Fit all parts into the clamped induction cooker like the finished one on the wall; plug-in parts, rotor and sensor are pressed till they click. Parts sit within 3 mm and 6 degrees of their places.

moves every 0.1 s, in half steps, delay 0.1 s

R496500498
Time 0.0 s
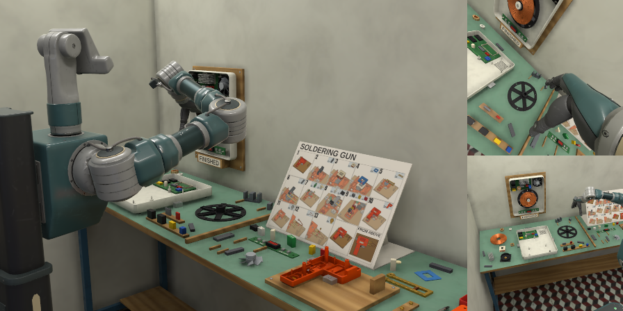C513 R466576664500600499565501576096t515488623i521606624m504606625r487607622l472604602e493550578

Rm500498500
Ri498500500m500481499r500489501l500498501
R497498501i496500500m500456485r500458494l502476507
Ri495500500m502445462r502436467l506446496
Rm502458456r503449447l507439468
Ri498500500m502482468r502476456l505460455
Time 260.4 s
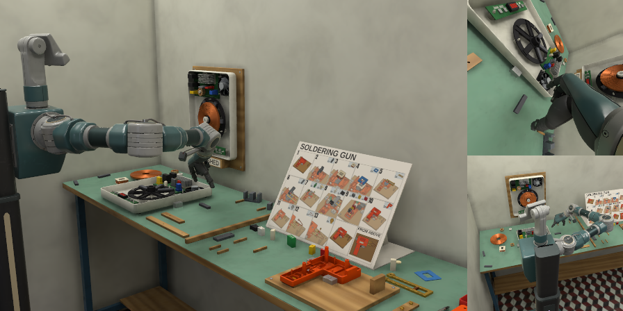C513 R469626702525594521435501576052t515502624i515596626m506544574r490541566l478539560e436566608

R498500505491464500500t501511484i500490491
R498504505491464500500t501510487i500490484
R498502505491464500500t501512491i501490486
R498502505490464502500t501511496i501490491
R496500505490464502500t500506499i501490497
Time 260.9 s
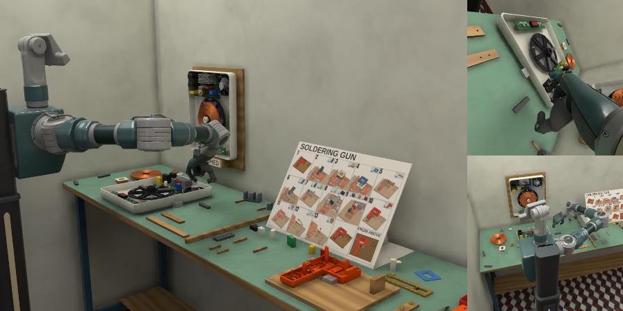C513 R469627704518596521414505551026t517519607i516577609m506544574r490541566l478539560e441565618

R496502505491464500500i501495500
R498502505491464500500t500499500i501495500
R498502505489466500500i500497500
R498502505489466500500t500501500i500497500
R496502505490464502500t500504500
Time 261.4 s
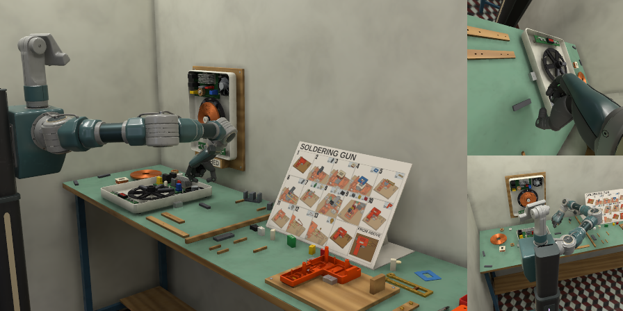C513 R469628705511598517402507521018t517523606i517568608m506544574r490541566l478539560e445564630

R495502506490464502500t500502499i500497499r500500499
R497502507491464500500t500501500i500499500r500499500
R498502505491464500500i500498500
R496502505491464500500t501501500i500501500
R495502506489464500500
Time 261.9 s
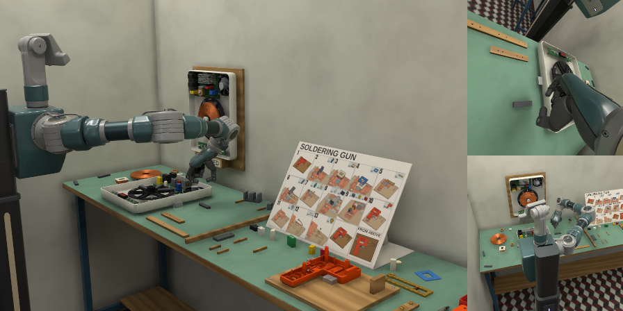C513 R468629706504599512401506487014t517526606i517566608m506544574r490540566l479539560e447564643

R495502506489464500500t500501500
R497502507490464502500
R498504505490464502500e499498550
R496508505491464500500
R495518506491466500500
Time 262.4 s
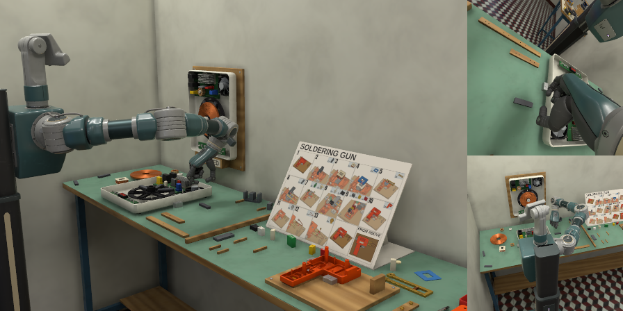C513 R468630707500600504410502456013t517527606i517567607m506544574r490540566l479539560e447563654

R496542505493474501500
R497562503496484500500
R497558501
R497540501
R497518501
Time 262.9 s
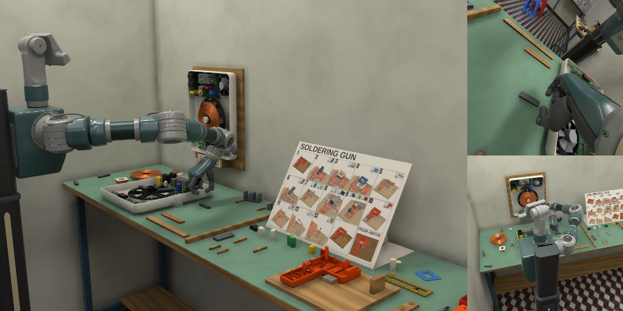C513 R468642708499600500419499441013t517527606i517567607m506544574r490540566l479539560e447570661

hold
hold
hold
hold
R502510486
R505520474
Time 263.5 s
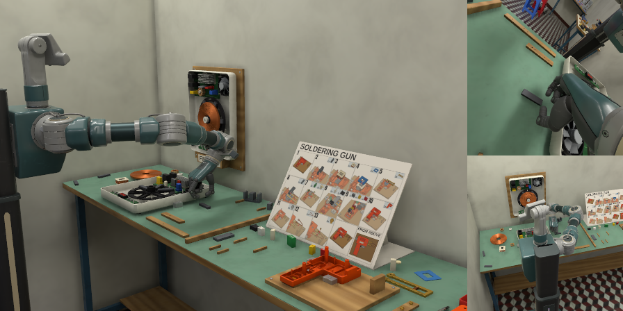C513 R468644707499600500419500441013t517527606i517567607m506544574r490540566l479539560e447570660

R506530472
R505532480
R503528488
R500520496
hold
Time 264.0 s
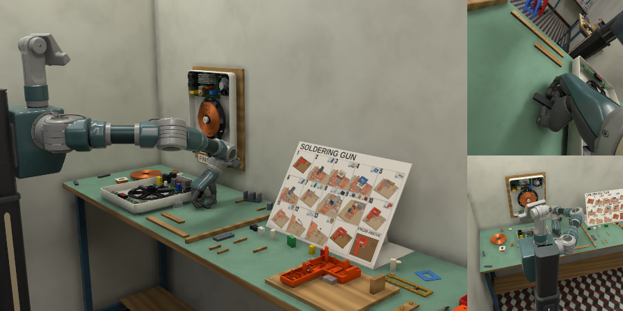C513 R470651703499600500419500442013t517527606i517567607m506544574r490540566l479539560e447574658

hold
Rt500503500i500498501
Rt500505500i500496501
hold
Ri500496501
Ri500496501
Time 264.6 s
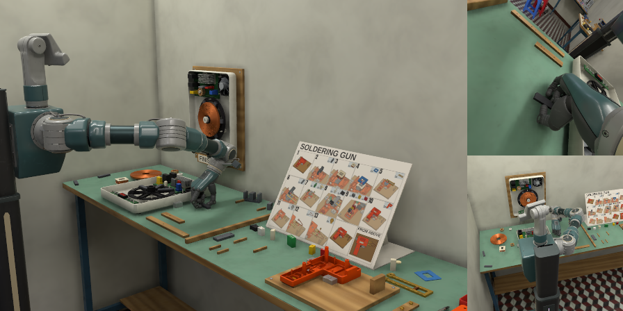C513 R469651702499600500419499442009t517531606i518565607m506544574r490540566l479539560e447574658

Rt500501500i500496501
Rt500502500i500496500
Rt500502500i500495500
Rt500503500
hold
Ri500496501
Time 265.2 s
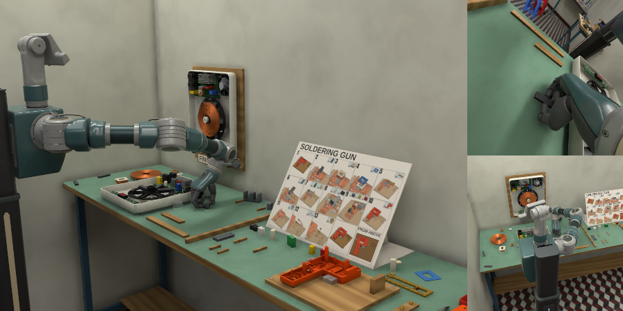C513 R469651702499600500419499442004t517534606i518562607m506544574r490540566l479539560e447574658

Rt500499499i500499500
Rt501502498i501496498m500500498r500501498l500501498
Rt501504497i501494497m500500497r500500497l501500497
Rt501505498m500500497r500500497l501501497
Rm500500497r500500497l501501497
Rm500500497r500500497
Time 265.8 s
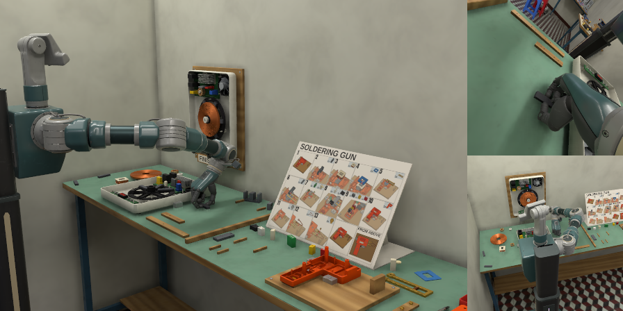C513 R469651702499600500419499442003t518535605i518561606m506544571r490540563l479540556e447574658

Ri501494499m500500497r500500497l500500498
Rm500500497r500500497l500500498
Rm500500497l500500498
Rt500505498m500500497r500501497l500501498
hold
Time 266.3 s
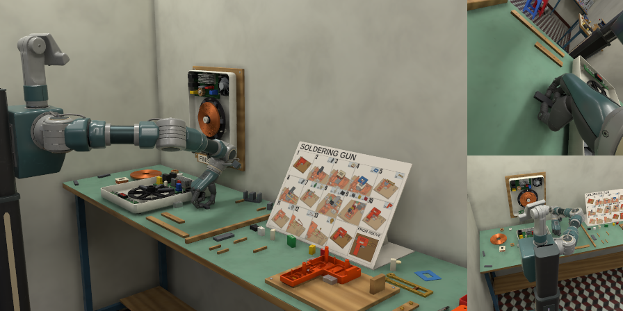C513 R469651702499600500419499442003t518535606i518561607m506544566r490540559l479540553e447574658

Rm500501497l500501498
Rr499501499
R497500501
R497490501
R497476501i501493498r500501499
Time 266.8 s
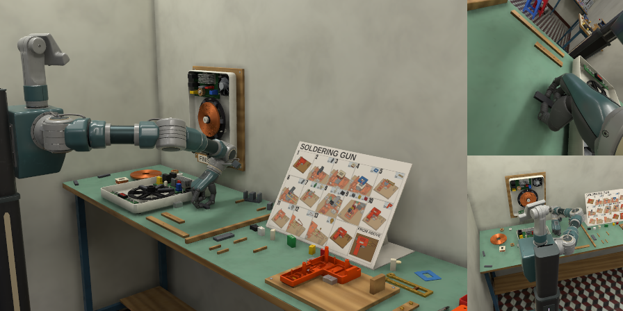C513 R470651702499600500419499442003t518535606i518561607m506545563r490541557l478541551e447574658

R497448501
R496426500
R488412497498500499500e498452484
R477412492496500498500
R455426482495498496500
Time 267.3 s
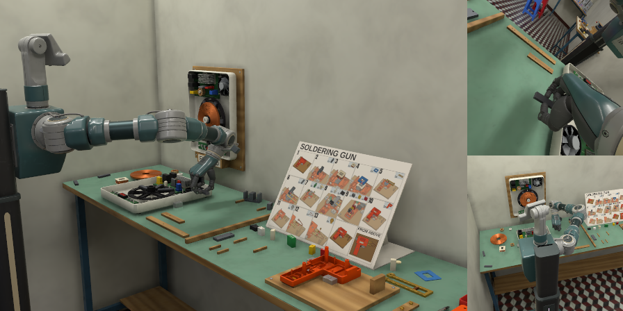C513 R468633702500600499419500441003t517534606i518560608m506545563r490542556l478541551e447563653

R435448473494496495500
R426472469493496497500
R432488472493496497500
R450496480495496498500
R466498487496498498500
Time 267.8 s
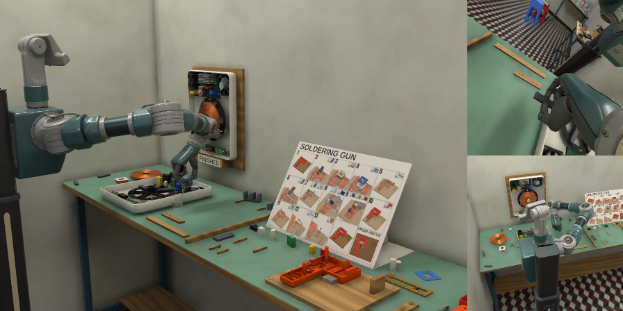C513 R453625695505600494421500438003t517534606i518560608m506545563r490542556l478541551e446558642

R483498494
hold
hold
R496500500
B499508500
B497523501
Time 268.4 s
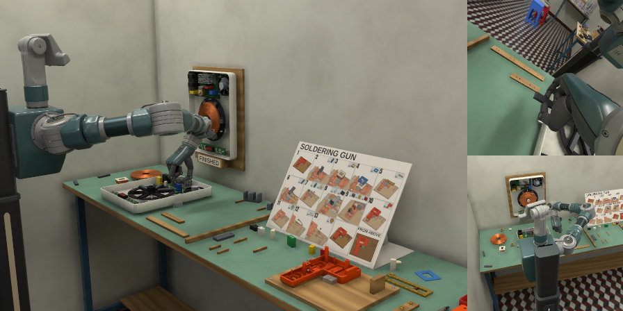C513 R451625694505600493421500438003t517534606i518560608m506545563r490542556l478541551e445558641

B495540501
B494552502
B494557502
B494554502
B495546501
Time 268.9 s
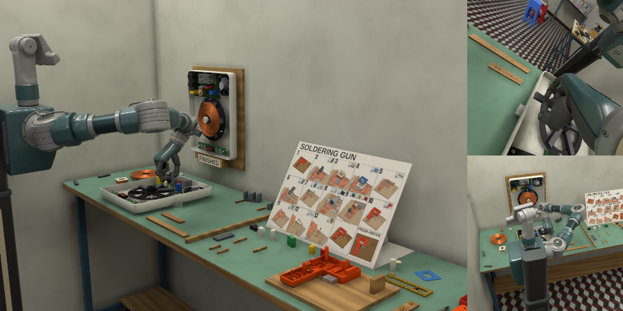C513 R433625712505600493422500438003t517534606i518560608m506545563r490542556l478541551e428558660

B496532501
B498516501
hold
hold
hold
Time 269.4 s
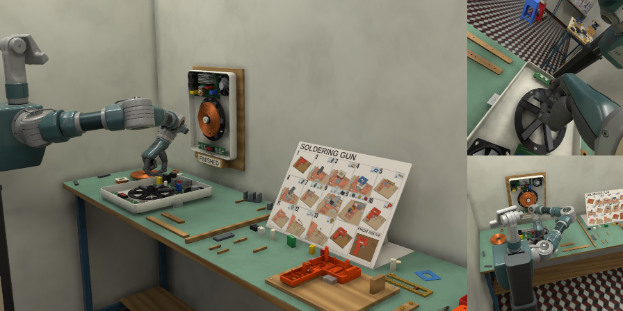C513 R426625720505600493422500438003t517534606i518560608m506545563r490542556l478541551e422558666

hold
hold
hold
hold
hold
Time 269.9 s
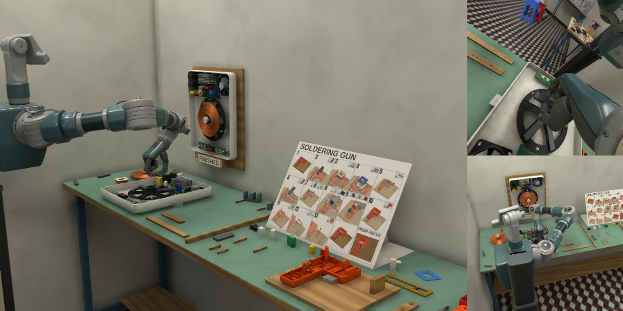C513 R426625719505600494422500438003t517534606i518560608m506545563r490542556l478541551e422558666

R498516499
R499536497
R500552496i501493496r500501500
R500556496
R499546497
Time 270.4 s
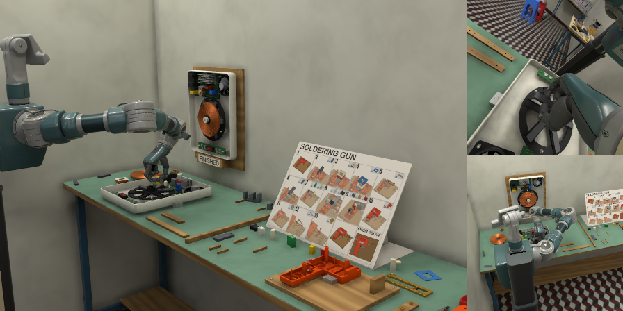C513 R426633719505600493422500438003t517534606i518560607m506545563r490543556l478541551e422562667

R498532499
R496516498
hold
hold
hold
